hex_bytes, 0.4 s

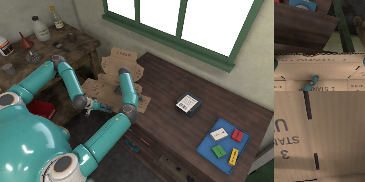R -94 917 758, 3 100 9, -89 -2 46, 126, tips 0 -101 126, 12 102 128, -12 100 130. L -264 887 660, 23 82 52, -89 -4 46, 126, tips 0 75 146, 12 -75 146, -12 -72 148. Base. Camera 1735, -3 75 66, 100 4 0

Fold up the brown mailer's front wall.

8008008008008008000008008008008008008008008008005A08308648108A18050008008008008008008008007CD7E8800800800
